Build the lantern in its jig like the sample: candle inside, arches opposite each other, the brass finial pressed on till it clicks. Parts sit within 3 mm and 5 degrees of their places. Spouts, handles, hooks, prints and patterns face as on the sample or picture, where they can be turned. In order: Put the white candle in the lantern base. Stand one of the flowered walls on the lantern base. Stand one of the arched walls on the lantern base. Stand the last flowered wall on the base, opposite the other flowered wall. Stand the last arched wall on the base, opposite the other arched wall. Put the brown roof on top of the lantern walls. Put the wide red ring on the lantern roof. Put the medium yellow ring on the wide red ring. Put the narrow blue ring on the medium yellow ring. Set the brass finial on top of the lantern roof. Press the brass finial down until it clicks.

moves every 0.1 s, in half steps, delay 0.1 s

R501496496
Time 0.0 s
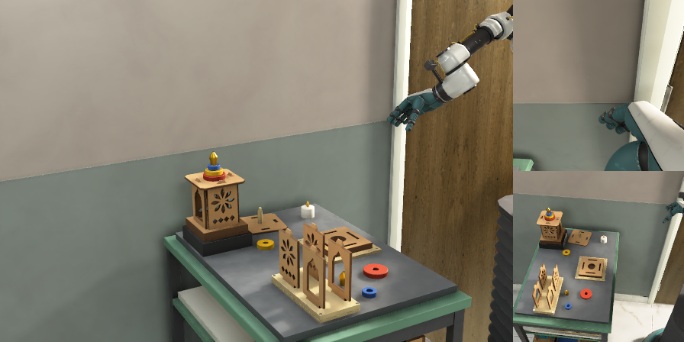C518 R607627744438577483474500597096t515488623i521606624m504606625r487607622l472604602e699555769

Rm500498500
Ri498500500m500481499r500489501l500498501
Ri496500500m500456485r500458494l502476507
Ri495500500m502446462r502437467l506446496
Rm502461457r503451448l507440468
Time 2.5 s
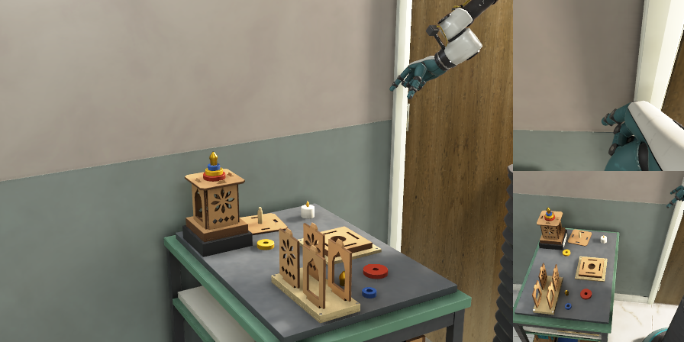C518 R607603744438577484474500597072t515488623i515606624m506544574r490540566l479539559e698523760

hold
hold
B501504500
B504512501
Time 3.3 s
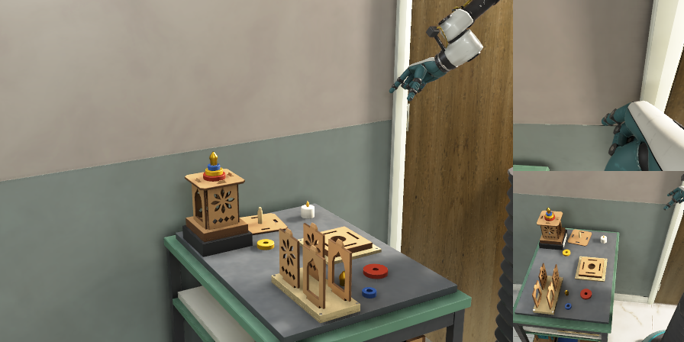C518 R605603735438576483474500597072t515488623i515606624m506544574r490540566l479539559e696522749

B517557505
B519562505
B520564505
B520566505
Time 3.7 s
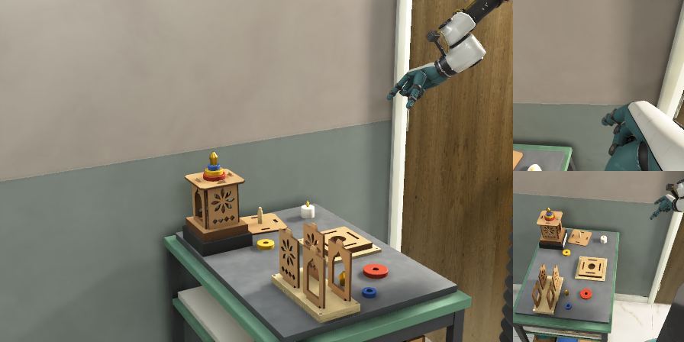C518 R599603709438577483473500596072t515488623i515606624m506544574r490540566l479539559e690522726

B519566506
B519564505
B518560505
B516553504
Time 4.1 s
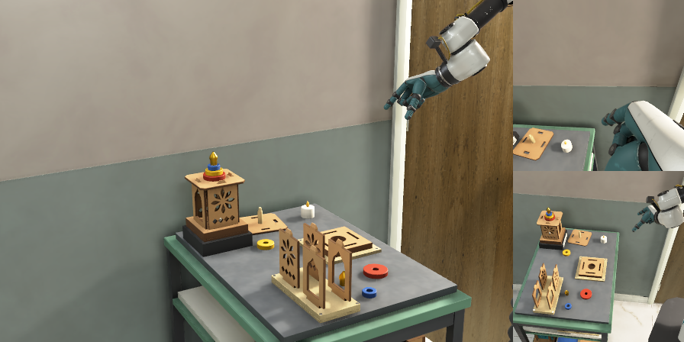C518 R592603679438577482471500596072t515488623i515606624m506544574r490540566l479539559e683523698

B514546504
B512539503
B509529502
B506519501
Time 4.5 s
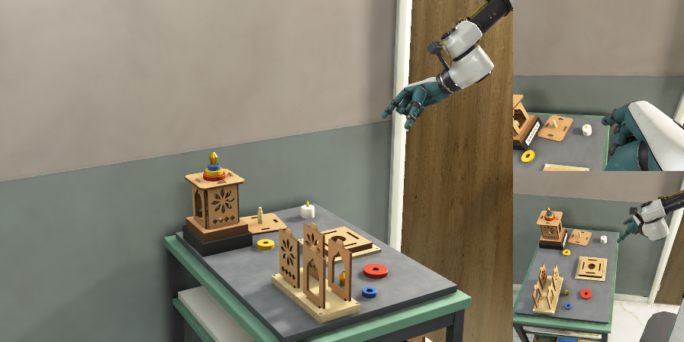C518 R587603656439577481470500595072t515488623i515606624m506544574r490540566l479539559e678524679

B503508501
hold
hold
hold
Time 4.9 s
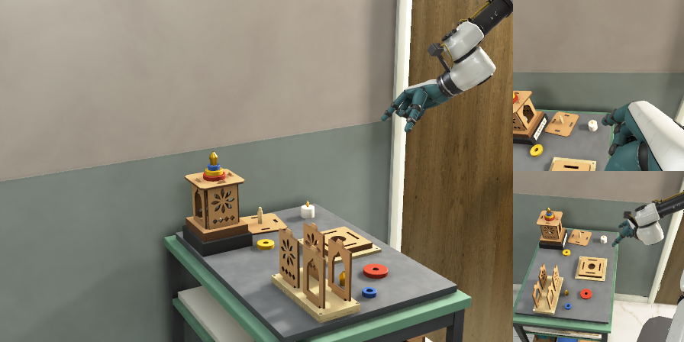C518 R586603651439577481470499595072t515488623i515606624m506544574r490540566l479539559e677524673

R502496494500500500500
hold
hold
hold
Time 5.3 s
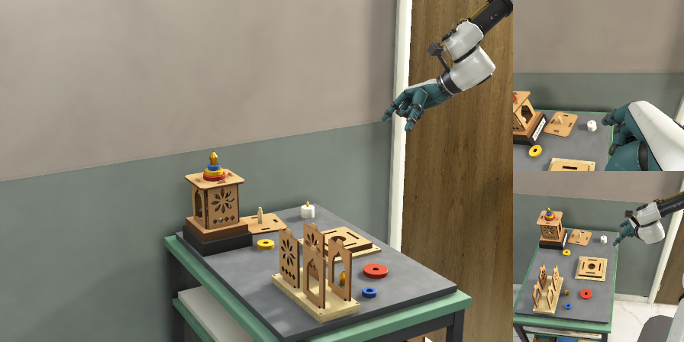C518 R586603652439577481470500595072t515488623i515606624m506544574r490540566l479539559e677523672

hold
R501504496496502499500t500504501i500496501
R499510490489502498500t500512502i500489502
R498518482479504495500t500512501i500486501
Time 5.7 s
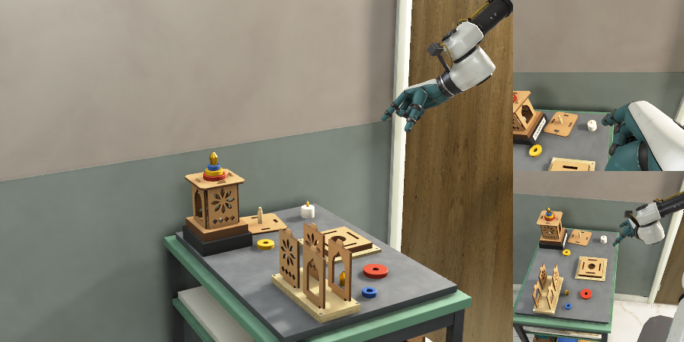C518 R586603652439576480470501595070t515489623i515604624m506544574r490540566l479539559e677524673

R496526478470506494500t500512500i500487500
R497536472461508493500t500510500i500489500
R499544466453510490500t500511500i500495500
R501548455445512485500t500505500i500495500
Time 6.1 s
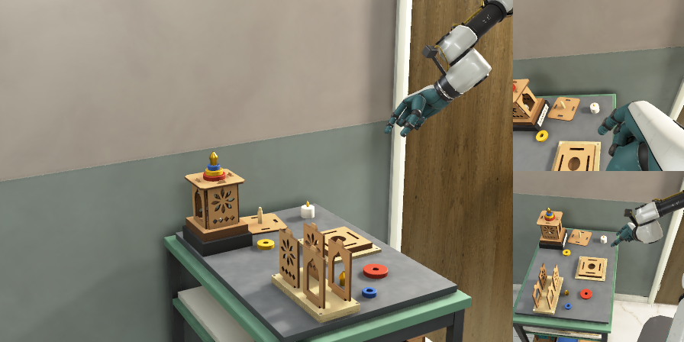C518 R586608648440574469474519595046t515505625i515587625m506544574r490540566l479539559e674529679

R503550449437514482500t500503500i500495500
R504548445434516480500t500503500
R504542445434516480500
R502532443434518477500t500506499i500493499m500500499r500500499
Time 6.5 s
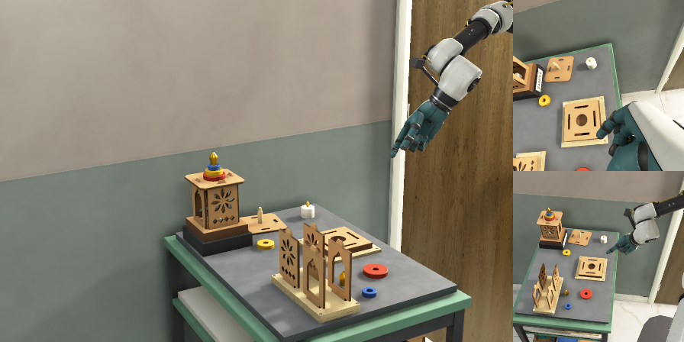C518 R586617638443563447486556581036t515511625i515580626m506544574r490540566l479539559e669542691

R502524443435516478500t500501500i499500500m501500500r500501500
R500518447435518478500m500500501
R497512450435520478500m500500501
R493506457435520478500i500501500
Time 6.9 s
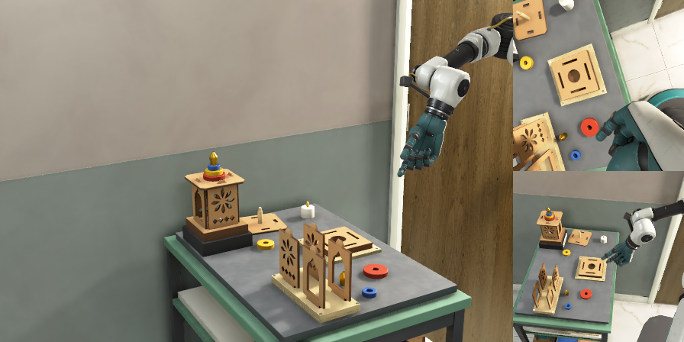C518 R586623628443543430505587550032t515514624i515579625m507544574r490541566l479539559e666560700

R490500462436522476500
R484498467438522477500r500499500
R479494474438526477500
R476494482440526479500
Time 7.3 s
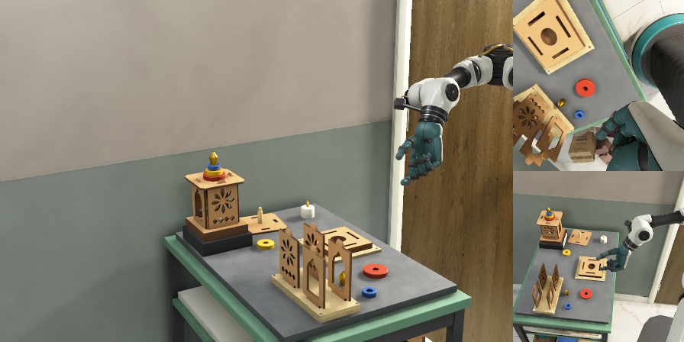C518 R584623621437520425523597507033t515513625i515580625m506544575r490540566l479539559e665579705

R473494489439528476500
R471496497442530475500e514614497
R466496504442532475500e514596493
R464498510443532474500e516574491
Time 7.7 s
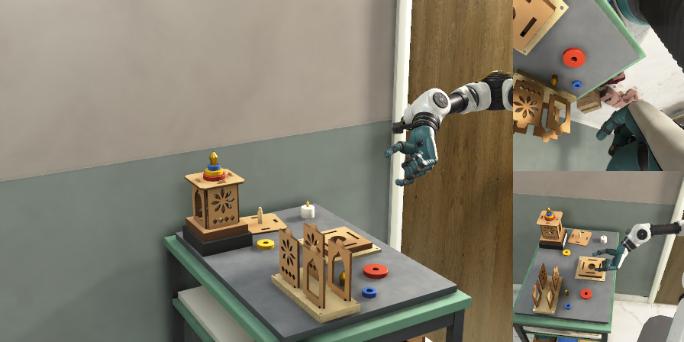C518 R579621619425502434535586463034t515513625i515580625m506544575r490540566l479539559e667598706

R463502516444534472500e517566490
R462508520445534470500
R462510525445534470500
R461514529446536469500
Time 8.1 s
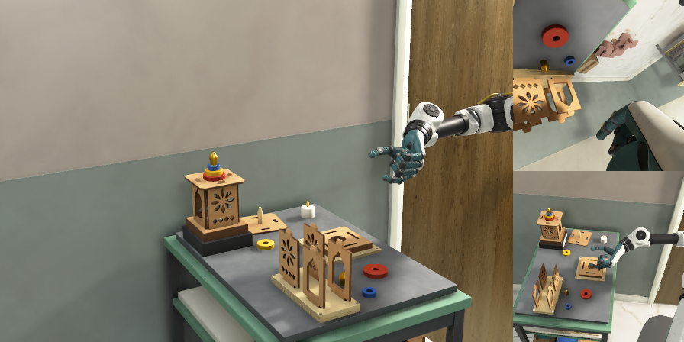C518 R572622624412495453536559427034t515513625i515580625m506544575r490540566l479539559e670613704

R462516532448536470500
R463520533448536470500
R465522534447534467500
R467522535447534467500
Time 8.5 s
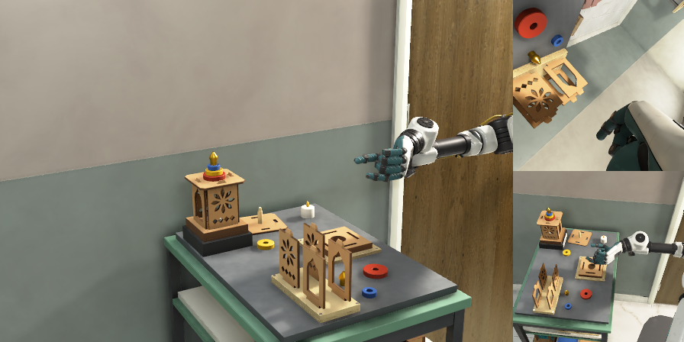C518 R564625631403501476524522405034t515513625i515580625m506544575r490540566l479539559e673627700

R467520535446534469500
R467518538448534470500
R467516538445534470500
R468512541446534473500
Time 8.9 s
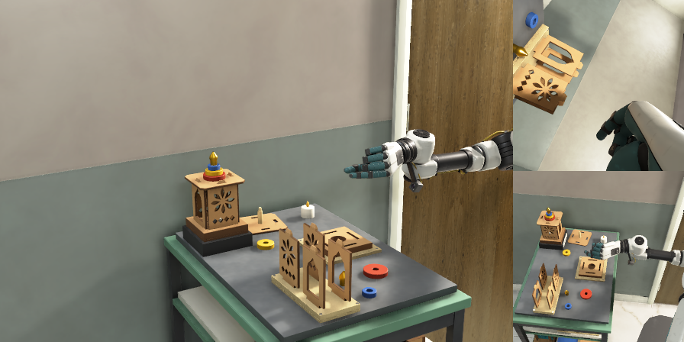C518 R558631640402517495502483402034t515513625i515580625m506544575r490540566l479539559e675636695

R468510541442534475500
R468504544441534477500
R467498545441534480500
R466490550441534484500
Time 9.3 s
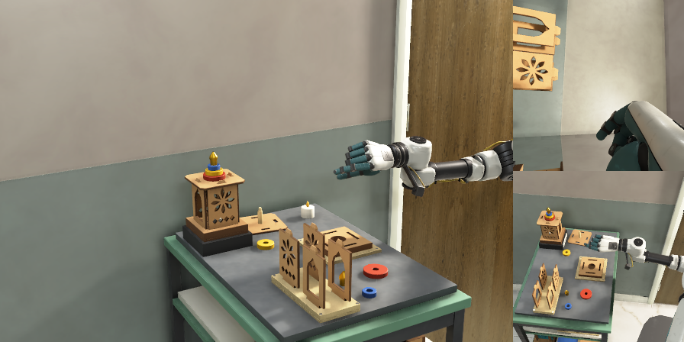C518 R552634649406534507476449417034t515513625i515580625m506544575r490540566l479539559e675641691

R465486551438534487500
R466480554438532492500
R468474555438532495500
R473470554443530498500e481498497
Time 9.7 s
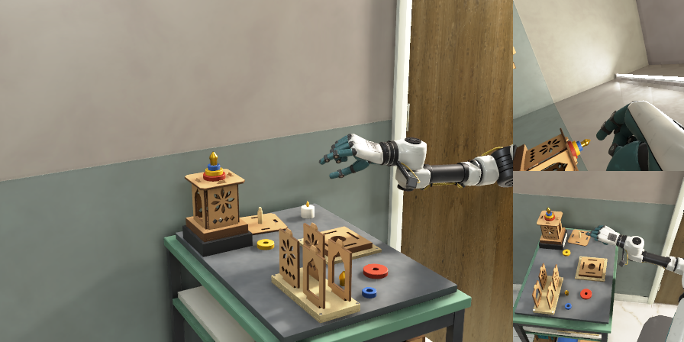C518 R545633660412546510456425451034t515513625i515580625m506544575r490540566l479539559e672644688

R478470550451526501500
R479470553454524503500
R476472568450528503500
R473476586444532501500
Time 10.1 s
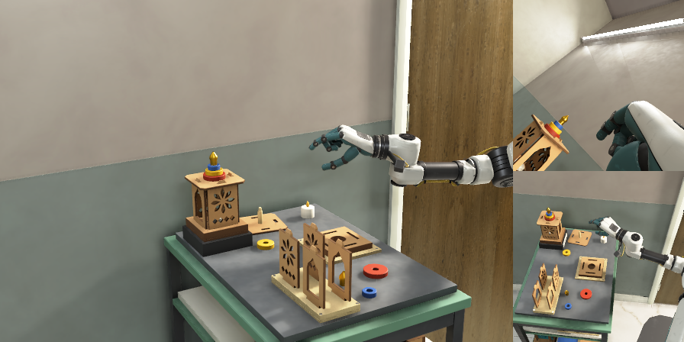C518 R541628671414550508450414489034t515513625i515580625m506544575r490540566l479539559e669644688

R473488600440534493500
R475508609440534486500
R480534605442530478500
R484558595445524470500
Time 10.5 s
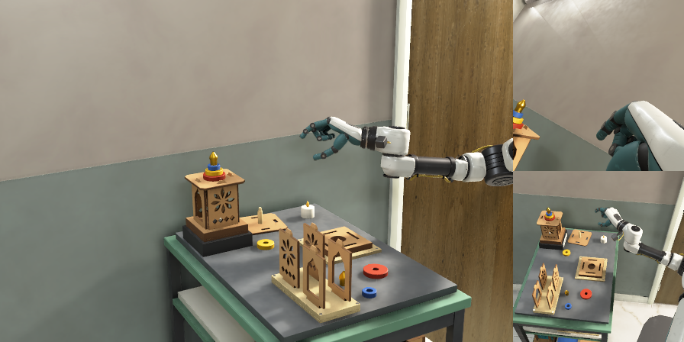C518 R536627690417555506449420533034t515513625i515580625m506544575r490540566l479539559e664643687

R490578575447516464500
R496588553449508461500
R500594529451502462500
R504594512451496465500
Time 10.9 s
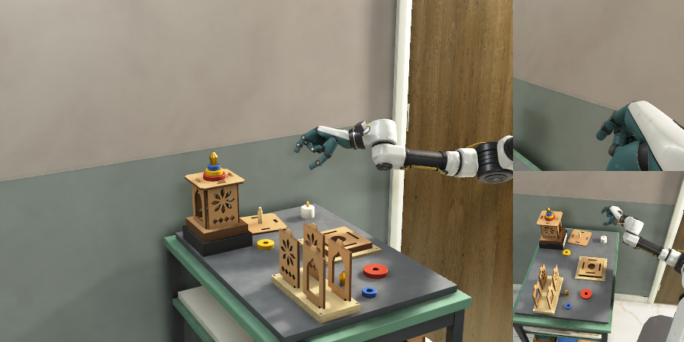C518 R534642705431572492441450564034t515513625i515580625m506544575r490540566l479539559e660641688

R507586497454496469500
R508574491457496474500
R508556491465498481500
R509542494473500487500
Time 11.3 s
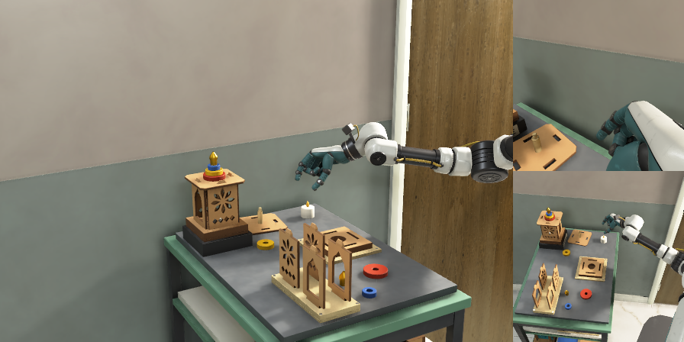C518 R535659705447578467433485572034t515513625i515580625m506544575r490540566l479539559e656640687

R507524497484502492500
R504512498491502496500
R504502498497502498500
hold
